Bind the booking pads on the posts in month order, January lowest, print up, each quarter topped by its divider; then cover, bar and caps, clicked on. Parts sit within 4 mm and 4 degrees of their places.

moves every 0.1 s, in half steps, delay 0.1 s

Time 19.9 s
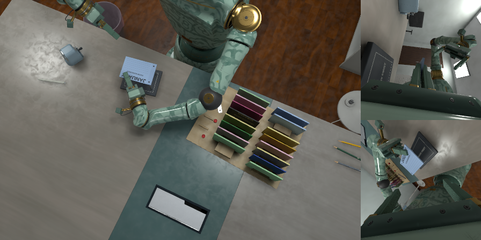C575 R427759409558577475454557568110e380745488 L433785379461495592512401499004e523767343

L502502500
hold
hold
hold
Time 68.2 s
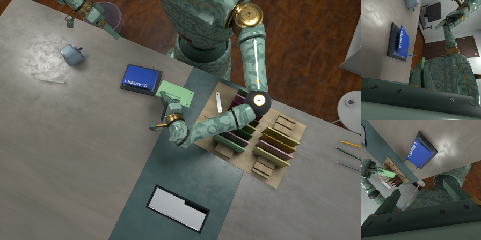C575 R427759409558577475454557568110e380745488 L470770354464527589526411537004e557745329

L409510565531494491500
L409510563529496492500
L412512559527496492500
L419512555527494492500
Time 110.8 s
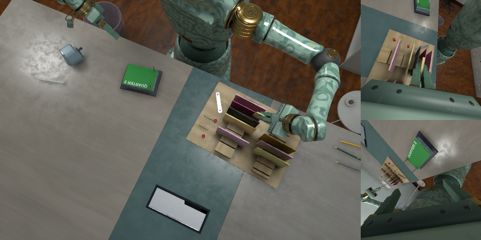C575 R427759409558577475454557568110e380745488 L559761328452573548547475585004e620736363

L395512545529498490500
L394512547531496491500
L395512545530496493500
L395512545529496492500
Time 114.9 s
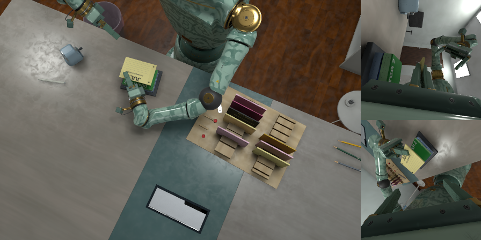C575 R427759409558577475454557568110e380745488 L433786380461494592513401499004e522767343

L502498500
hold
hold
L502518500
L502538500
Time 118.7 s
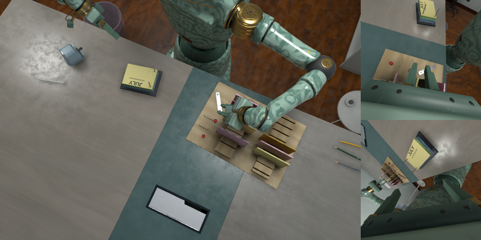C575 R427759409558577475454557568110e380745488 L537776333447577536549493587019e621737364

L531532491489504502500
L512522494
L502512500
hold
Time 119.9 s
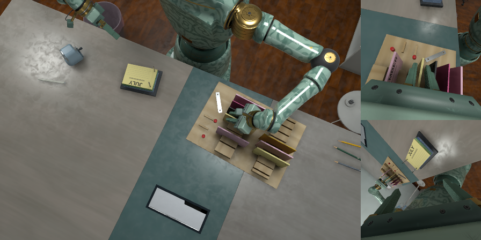C575 R427759409558577475454557568110e380745487 L543793331447579530550500587019e622738366

L500504500
hold
hold
L502498500500500500481
hold
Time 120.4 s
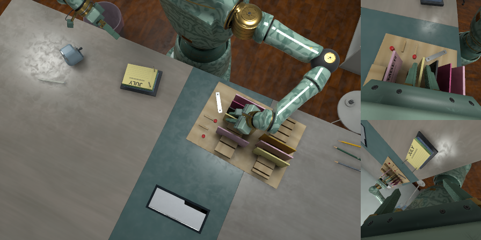C575 R427759409558577475454557568110e380745487 L543793331447579530550500587019e622738366

hold
hold
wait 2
L500466502
L500432502
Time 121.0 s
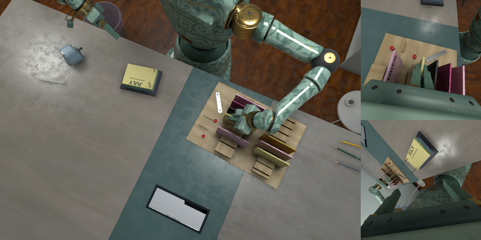C575 R427759409558577475454557568110e380745487 L543792331447579530550500587004e622738367

L500406500
L496394501502500500500
L479396510509500498500
L456410521517500496500
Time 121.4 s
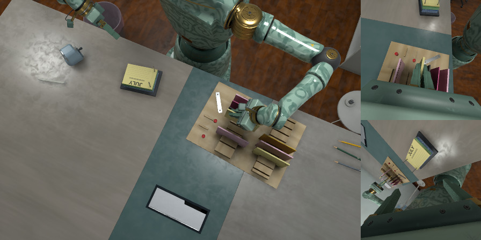C575 R427759409558577475454557568110e380745487 L543772332447579530549499587004e622736365

L431440533527498492500
L412474541535498490500
L403496545538498488500e440492431
L401506547538496488500e435488435
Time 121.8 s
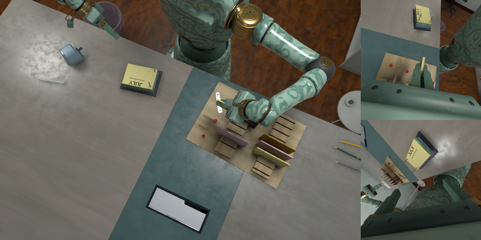C575 R427759409558577475454557568110e380745488 L527762339452574546548478585004e611735351

L403512547537496490500
L403516545537496490500
L404516543538496488500
L404514543536496488500
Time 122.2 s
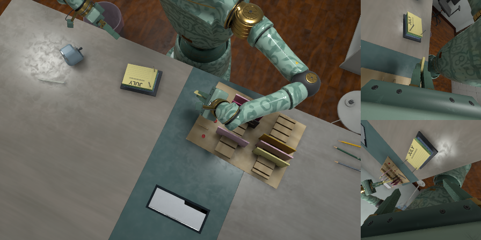C575 R427759409558577475454557568110e380745488 L507764348457563565543451576004e595735339

L403514545538496488500
L401514545538496488500
L402516543538494488500e408526472
L402514543537494490500e408528479
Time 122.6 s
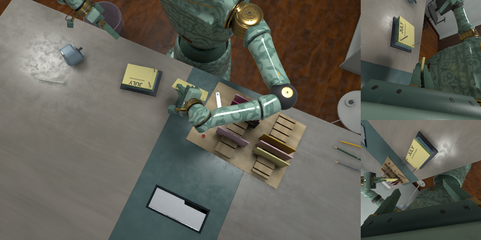C575 R427759409558577475454557568110e380745488 L486767358462547579536428560004e575740331

L402514543537494490500
L404516541536496488500
L402514541536496488500
L404514541536494488500
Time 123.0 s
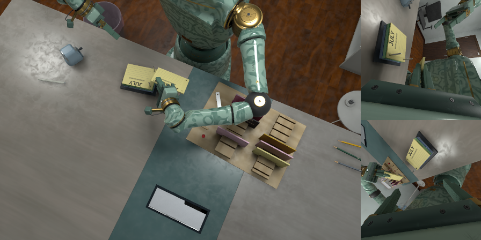C575 R427759409558577475454557568110e380745487 L465770367463527589527412538004e554748329

L406514540536494488500
L412516535533496489500
L420520533529496490500
L430524529527494492500
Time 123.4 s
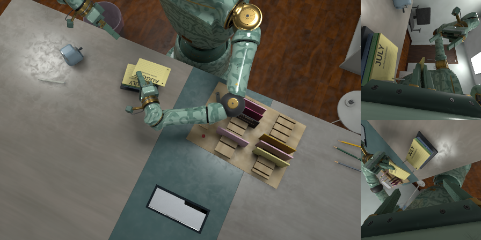C575 R427759409558577475454557568110e380745488 L446772374463507593518403515004e535758335

L444528522520496492500e444532530
L459530517515496495500e455524526
L475528511509498496500
L488520506504498499500
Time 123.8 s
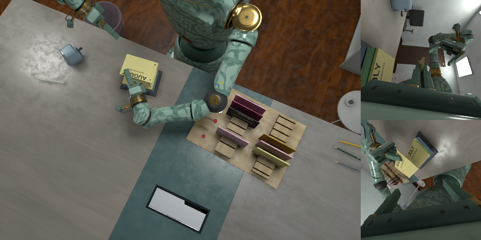C575 R427759409558577475454557568110e380745488 L435778379461496592514401501004e525764340

L495512503
L498506500
L500502500
hold
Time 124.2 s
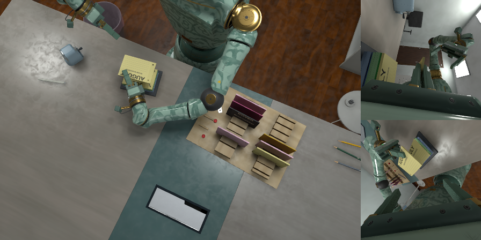C575 R427759409558577475454557568110e380745488 L433781379461495592513401500004e524765341

L501498502500500498500
hold
hold
L502504500
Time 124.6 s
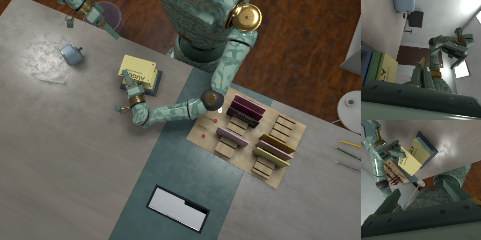C575 R427759409558577475454557568110e380745488 L433781379461495592513401500004e524765341

L502512499
L502516500
L501516502
L501516502
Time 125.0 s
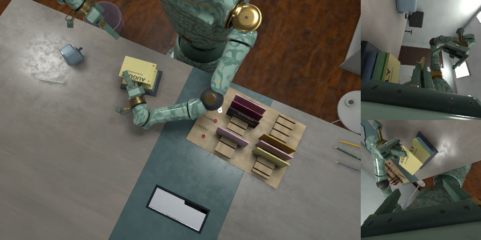C575 R427759409558577475454557568110e380745488 L434784379461495592513401500004e524767342

L500512500
L500506500
L502502500
hold
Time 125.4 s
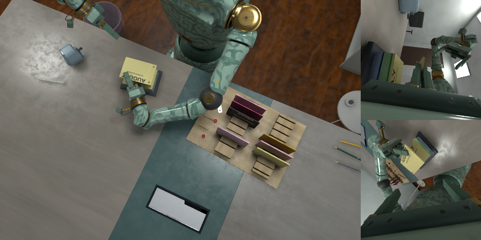C575 R427759409558577475454557568110e380745488 L434786379461495592513401500004e523768343

hold
L500516500
L500534500
L502538500
L501532502500500500510
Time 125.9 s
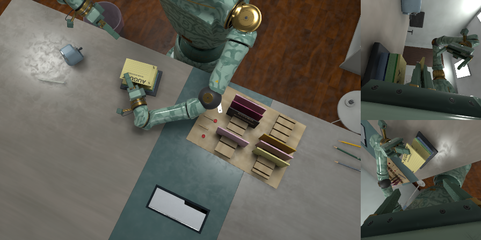C575 R427759409558577475454557568110e380745488 L433791379461494592513401499004e521770345

L501520502500500500508
hold
hold
hold
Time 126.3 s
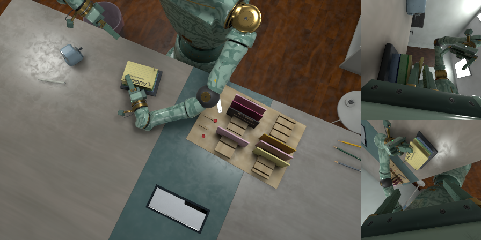C575 R427759409558577475454557568110e380745488 L433794379461494592513401499012e521771346

hold
L498504467497492497500
L499506434493482496500
L517502411488478499500
L539490411483482502500
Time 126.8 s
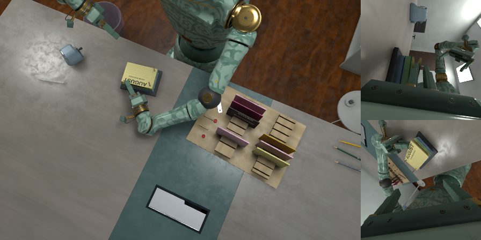C575 R426759409558577475454557568110e380745488 L434795367452500587511401506012e525770343

L566478427476492505500
L587468446474500506500
L595464454471504508500e596446459
L596464457471506508507
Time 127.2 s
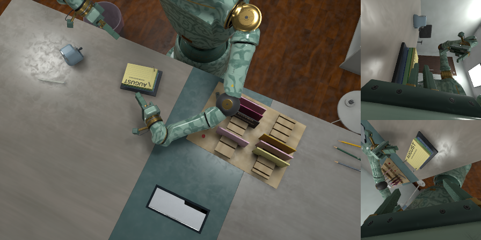C575 R427759409558577475454557568110e380745488 L454788353449516584516405527012e544761333

L598462457471508508500
L598464457471508508500
L598466457471508508500
L600470458471508508500
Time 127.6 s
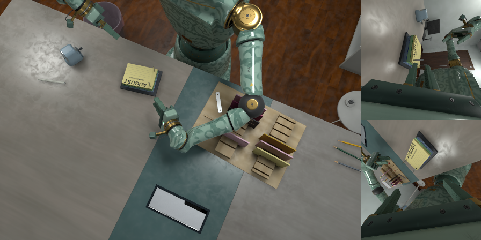C575 R427759409558577475454557568110e380745488 L472782344451529582521413544019e563751330

L601472456471508508500
L601474454471508508500
L601478454471508508500e570462516
L601484454470508507500e567464520
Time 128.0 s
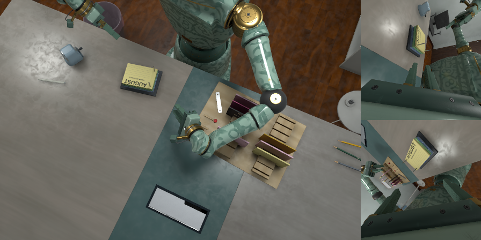C575 R427759409558577475454557568110e380745488 L494777335452543576529426561019e580743333

L601486454470508507500
L606490451470508507500
L604494450470508507500
L604496452471506508500
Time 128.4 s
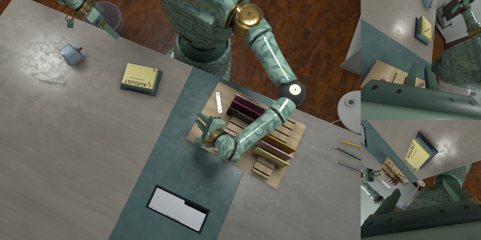C575 R427759409558577475454557568110e380745488 L515775324452557567535443574019e593738338

L604496450470506507500
L604498450470508507500
L602498452470508507500
L602498452470508507500
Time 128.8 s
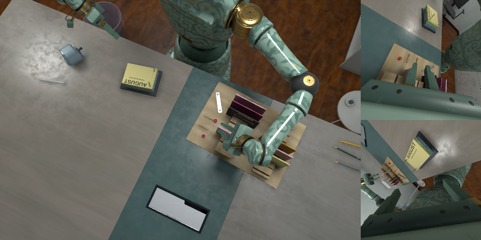C575 R427759409558577475454557568110e380745488 L537775313450568554542464583019e603736345

L604498450470508507500
L602500450470506507500
L600504450470506507500
L600508452470506507500
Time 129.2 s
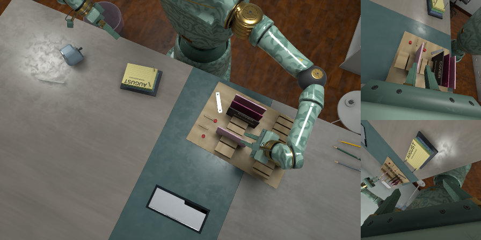C575 R427759409558577475454557568110e380745488 L559775303448575540547486587019e609736350

L586522459474506504500
L565534468481504504500
L535532482
L512524494496502499500
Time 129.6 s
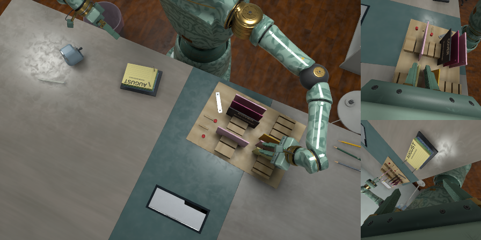C575 R427759409558577475454557568110e380745488 L573781296446578531549500587019e610737351

L500512500
hold
hold
L500524500
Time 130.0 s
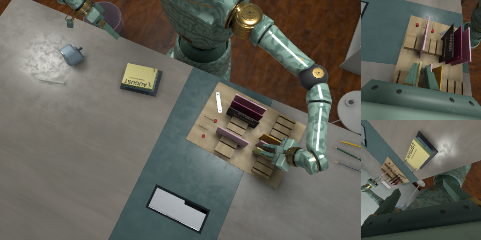C575 R427759409558577475454557568110e380745488 L573783295447579531550500587019e610737351

L500548500
L500550502
L500536502
L502520500
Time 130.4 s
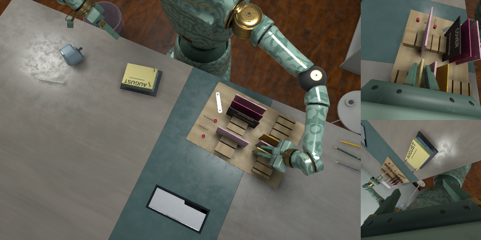C575 R427759409558577475454557568110e380745488 L573792295447579531550500587019e609739350

L500510500
hold
hold
hold
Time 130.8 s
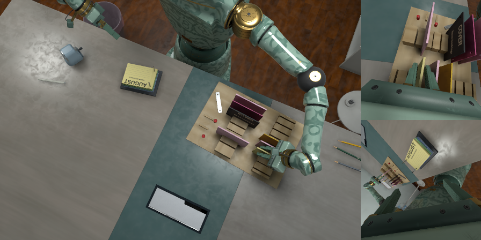C575 R427759409558577475454557568110e380745488 L573793295447579531550500587019e609739350

L502498500498500500481
hold
hold
hold
hold
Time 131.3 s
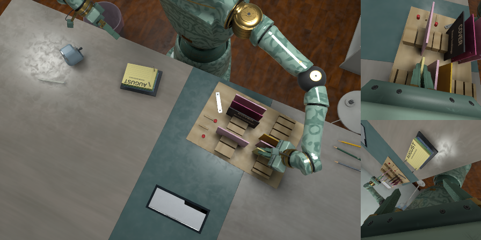C575 R427759409558577475454557568110e380745488 L573793295447579530550500587004e609739350

hold
L500468502
L500432502
L500404500
L498394501502500500500
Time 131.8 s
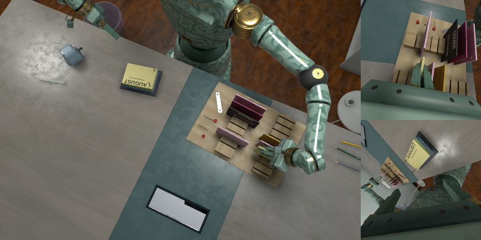C575 R427759409558577475454557568110e380745488 L573781295447579530550501587004e610737351

L481398512506500499500
L459408525513500497500
L433438542522500495500
L413468554527498492500
